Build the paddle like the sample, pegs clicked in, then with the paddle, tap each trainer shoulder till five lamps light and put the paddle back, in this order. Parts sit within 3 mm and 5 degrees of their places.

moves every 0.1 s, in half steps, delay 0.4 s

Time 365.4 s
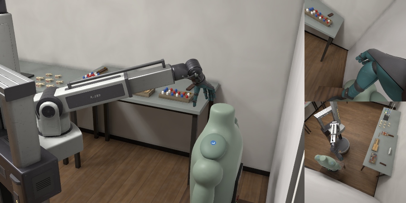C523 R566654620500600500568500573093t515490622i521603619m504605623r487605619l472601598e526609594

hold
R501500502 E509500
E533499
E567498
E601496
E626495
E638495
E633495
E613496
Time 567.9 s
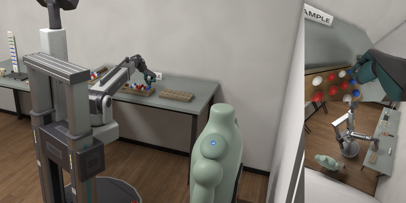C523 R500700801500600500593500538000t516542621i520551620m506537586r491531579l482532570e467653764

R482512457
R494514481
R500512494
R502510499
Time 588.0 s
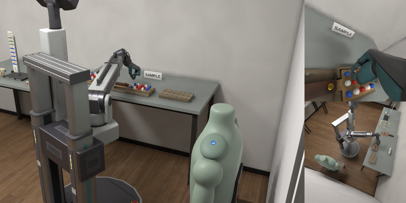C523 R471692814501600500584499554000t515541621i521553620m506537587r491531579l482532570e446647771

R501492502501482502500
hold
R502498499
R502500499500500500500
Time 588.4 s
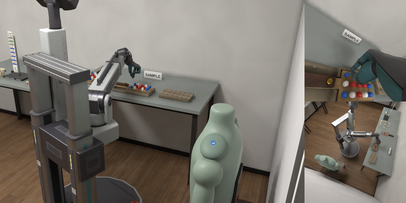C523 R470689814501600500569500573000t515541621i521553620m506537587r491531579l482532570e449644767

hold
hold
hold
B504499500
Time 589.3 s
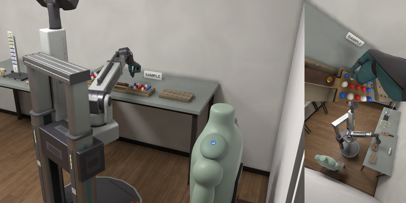C523 R470688814500600500562500578000t515541621i521553620m506537587r491531579l482532570e451644767

hold
hold
hold
hold
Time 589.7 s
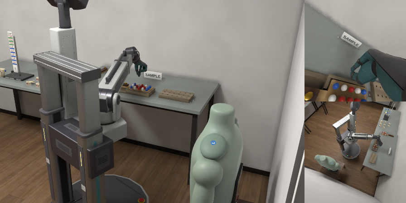C523 R483689822500600500563500578000t515541621i521553620m506537587r491531579l482532570e463644773

Rt504495501i499498499m500494501r500497504l502497501
Rt520478500i500500499l502498503
Rt520463500m500495502r500498505l499502508
Rt519464498i500496498m499498505r500500506l496507513
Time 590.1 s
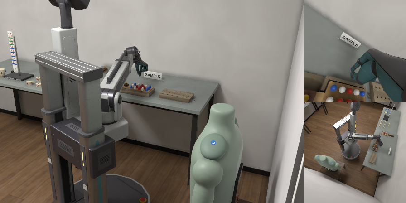C523 R483688822500600500562500578000t515541621i521553620m506537587r491531579l482532570e464644774

Rt516474496i499492496r500500506l496508513
Rt510481496i499493496r500500506l498510512
Rt508489497i500495497l499512510
Rt509494496i500496496l500513509
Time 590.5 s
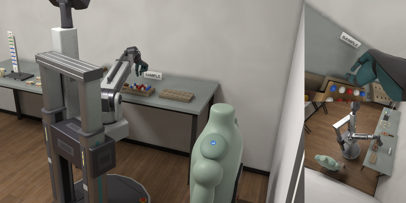C523 R483688822500600500563500578006t532520623i521552620m506531588r491529583l483531574e464644774

Rt512499496i500496496l500514508
Rt513500495i499496496l499515507
Rt513501494i499495495l499516505
Rt515502493i499496495l498517504
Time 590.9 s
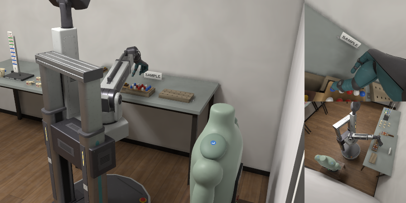C523 R483688822500600500563500578032t547490619i520544615m505530593r491530592l477542589e464644774

R498500501t516503492i500496495l498517502
R483508505503496501500t516504491i500497495l497517501
R463516509503492501500t515504490i500497495l497517499
R437526515504488500500t514504488i500497494l496517497
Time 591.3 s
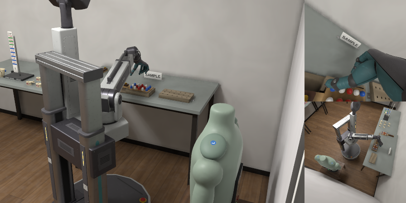C523 R483688822500600500563500578030t563489613i520539610m505530593r491529592l476560599e464644774

R422532521507484501500t515505487i500497494l496517495
R412538523510482502500t512504488i500498494l496516494
R410538524510480502500t510504489i500498494l496516492
R411538521507482501500t509505489i500499497l496514491
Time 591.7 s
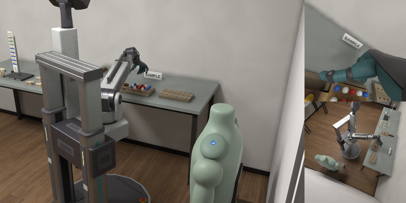C523 R479690823500600501560499580024t584493602i519534603m505530593r491529592l472582601e461645774

R416534522507482501500t508505489l497511492
R433528517505486502500t508505489l497508494
R455518512505490502500t507505489l498505496
R479510507t507506487l498505496
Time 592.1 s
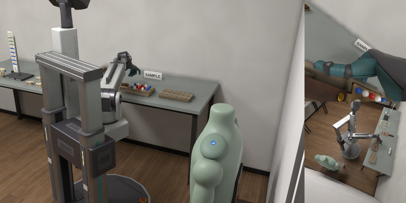C523 R461697828499600507550495586016t600499586i519530595m505530593r491529592l467604594e449652774

R494502502501498502500t508507484l499504496
Rt507509481l499503497
Rt506511479
hold
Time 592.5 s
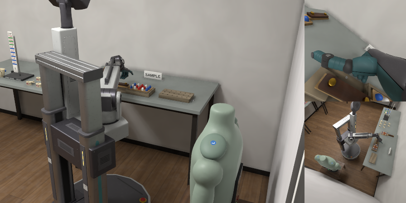C523 R447703831498599510541491591009t611506572i519530594m505530593r491529592l463616585e440658774

hold
R501526497
R498550496
R498558496
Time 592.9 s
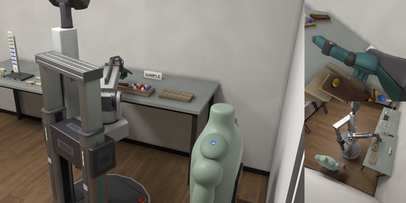C523 R446703832497599511541491591000t620517549i519530594m505530593r491529592l462621581e439659775

R500552496
R500544496
R500532494499500503500
R497520488493500505500
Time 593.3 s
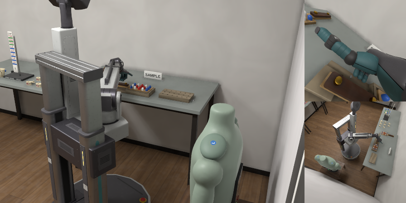C523 R445708831497599511541492591000t622521541i519530594m505530593r491529592l462621581e439663774

R494510481487500505500
R490504476485498506500
R489500474486498508500
R491500473486498508500
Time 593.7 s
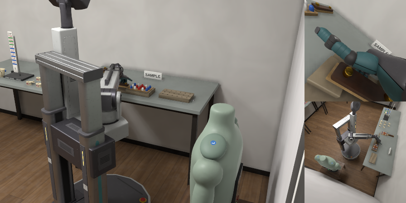C523 R445717830497599510541492591000t622521541i519530594m505530593r491529592l462621581e439670773

R492500475483498507500
R491496478485498506500i500500499
R492486482489500505500i499499497
R497472488493500503500i499498496
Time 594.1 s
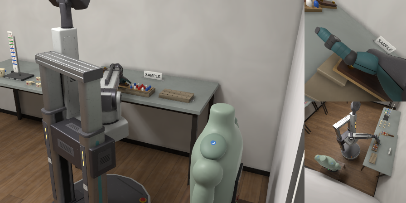C523 R442719825492600500540503592000t622521542i519530594m505530593r491529592l462621581e439668772

R500462496i499497496
R501458497i500497497r499500500
R502460499i500498499r499500499
R502474499i501500502
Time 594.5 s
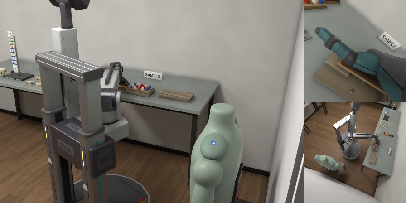C523 R440718820488599491539513591000t622521541i519531594m505530593r491529592l462621581e439666773

Ri501501503
Ri500502502r501499498
Rr502499499
Rt496492515i499501496m500498491r502497490l502497504
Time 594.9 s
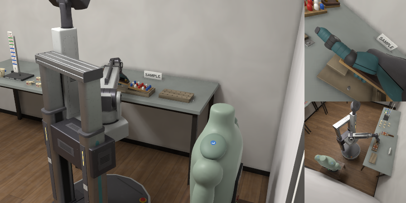C523 R440710819488599490539514591000t622521541i519528591m505530593r490529592l462621581e439660773

Rt487483534i500501495m500497489r502492484l506491511
Rt485483534i500500495m500498489r500492483l507492509
Rt474484536i500500494m500499490r499493483l503491509
Rt468487531i500500494m500500491r498495482l498489509
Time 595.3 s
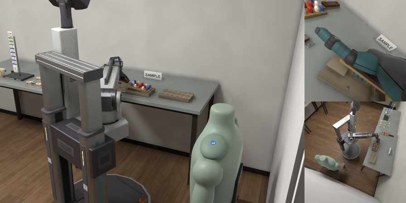C523 R440709819488599490539514591000t622521542i519530593m505530592r492529591l462620581e439659773

Rt464491527i500500494m501501492l496483511
Rt462496521i500501494m500502494r499499489l497482510
Rt476501512i500501494m500501499r499500495l499482508
R503498501t485502506i500501494r499500498l502481506
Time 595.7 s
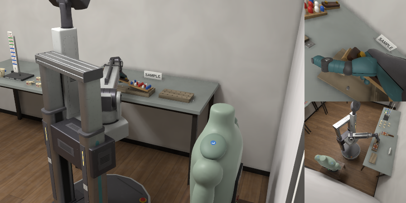C523 R440710819487599490539514591015t599499586i519530585m505528578r492522577l468609593e439659773

Rt487501504i500501495m500500502r498500500l503481504
Rt482501504r497500500l503480502
Rt475502504r497500500l505481500
Rt470504503l507482498
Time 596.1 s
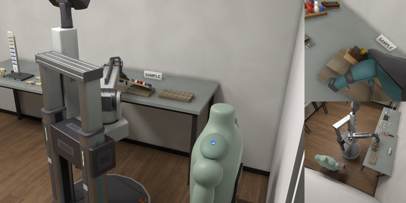C523 R440710819488599490539514591022t558493613i519531577m505529572r490520567l463587605e439659772

Rt473504502r499500498l510484496
hold
R504496498
hold
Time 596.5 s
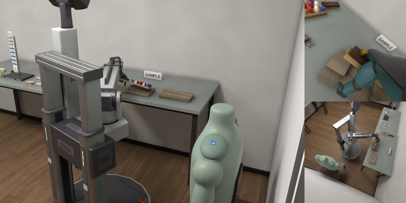C523 R440710819488599490539514591021t534495618i519531574m505529573r487520570l468562608e439659773

hold
hold
E494500
E478499
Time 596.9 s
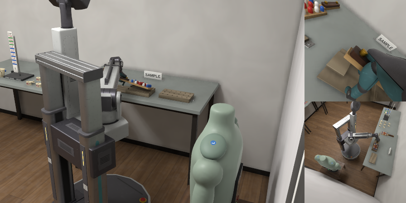C523 R440709819487599490539514591018t512498619i519532574m505529573r487521571l476550604e439659773

E452498
E421496
E392495
E366494
E347493
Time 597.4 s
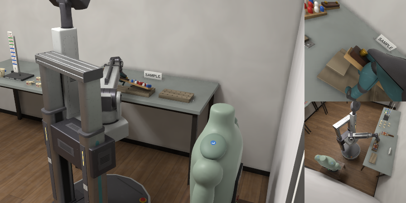C523 R440709819487599490539514591017t512498619i519532574m505529573r487521571l476549604e439659772

E333492
E327491
E329491
E338492
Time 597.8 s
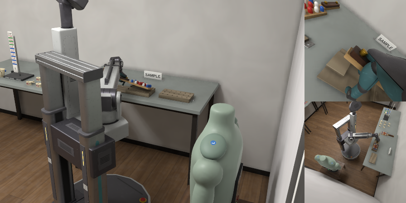C523 R440709819487599490539514591017t512498619i519532574m505529573r487521571l476549604e439659772

E354493
E377494
E405496
E437497
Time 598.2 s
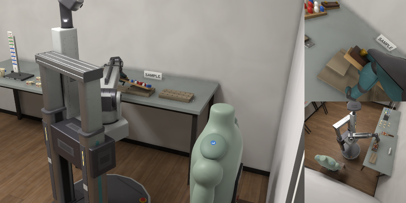C523 R440709819487599490539514591017t512498619i519532574m505529573r487521571l476549604e439659772

hold
hold
hold
hold
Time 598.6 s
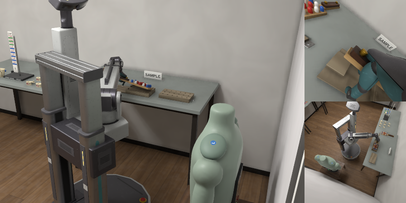C523 R440709819487599490539514591017t512498619i519532574m505529573r487521571l476549604e439659772

hold
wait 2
Rt516510503r505508503l504491495
Rt516511503l504490494
Rt513509502m500499501r504509503
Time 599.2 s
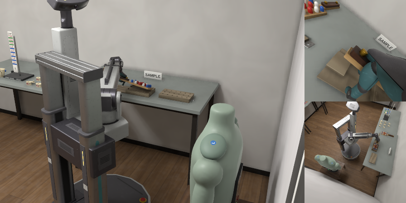C523 R440709819487599490539514591017t512498619i519532574m505529573r487521571l476549604e439659772

Rt507504500r504507499l501497498
Rr503503494l502498499
Rt502500500r502499488l503498499
Rl504498498
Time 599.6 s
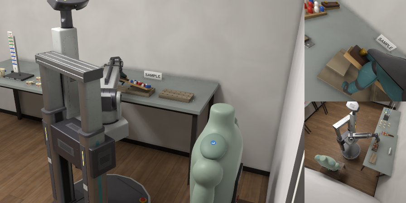C523 R440709819487599490539514591010t526506622i519532574m505529574r492528574l479542600e439659772

Rt511500499
Rt517501497r501500493
Rt519502496r501500493
Rt510502498
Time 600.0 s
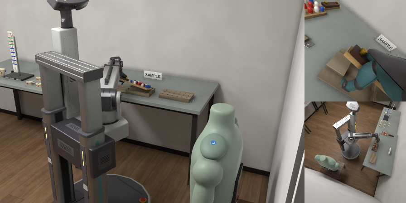C523 R440709819487599490539514591007t530508622i519532574m506528574r494531572l480540599e439659772

Rt496501501
R503494500t485500503r501500492
R503482500
R503468500
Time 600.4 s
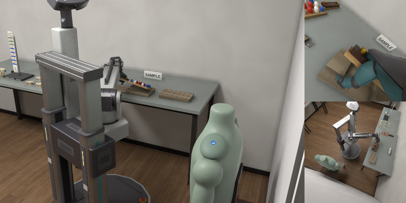C523 R440709819487599490539514591007t550508618i519532574m506528574r494530570l480538598e439659772

R503456500t498500500r501500493
R503448500t501501500
R502452499t502501500
R502462499t502501500l501500500
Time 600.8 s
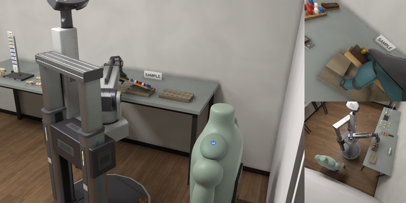C523 R440707819487599490539514591007t536508621i519532574m506528574r494530570l479538598e439658772

R503480500l501500500
R503492500t501500500l501500500
hold
hold
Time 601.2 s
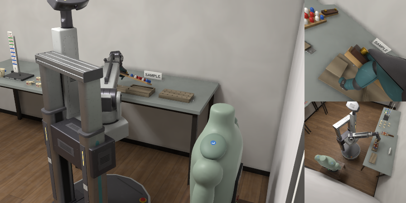C523 R440698819487599491539514591007t537508621i519532574m506528574r495530570l479538598e440650773

hold
R503498500499500496500
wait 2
R525498497497502492500
R550496494495502486500
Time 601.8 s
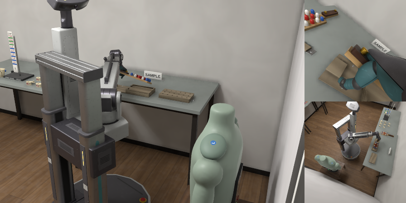C523 R440697819487599490539514591007t538508621i519532574m506528574r495530570l480538598e440648773

R579494490495502479500
R600494485494504475500
R626492477492506471500
R642488468488508466500
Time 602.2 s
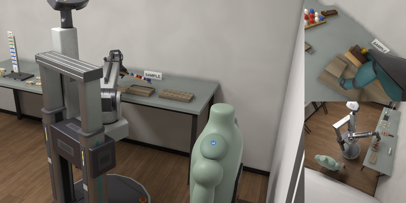C523 R441697819489599490539513591007t538508621i519532574m506528574r495530570l480538598e440648773

R650486460487508465500
R650484452485508464500
R647482445482508464500
R644480437479508463500
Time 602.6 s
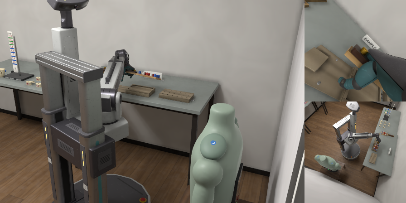C523 R462696816503599487544511589007t538508621i519532574m506528574r495530570l480538598e450648772

R641478429478510466500
R638476422477510467500
R631474415474512470500
R626472408471512469500
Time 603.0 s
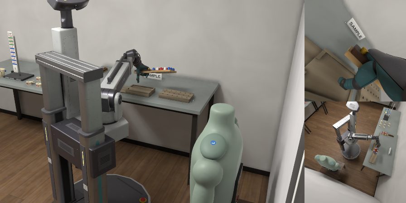C523 R493693806523595477551508586007t538508621i519532574m506528574r495530570l480538598e465647768

R623468403469512470500
R616466398469514473500
R609466391465514475500
R604464384464516477500
